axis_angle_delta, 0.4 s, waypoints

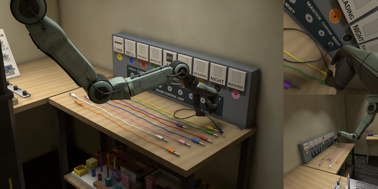R 721 -293 861, -4 -35 -94, 99 -11 0, 12, tips 22 35 129, 23 78 131, 8 53 90, -13 48 80. Camera -502 -1263 1620, 60 70 -39, 76 -66 0

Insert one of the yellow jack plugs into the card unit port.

position: -0.5 -0.5 -0.3; rotation: -0.46 0.00 0.89 11.3; gripper: 1.2; thumb: 0.0 -0.1 0.0; index: 0.0 0.0 0.0; middle: 0.0 0.0 0.0; ring: 0.0 0.0 0.0
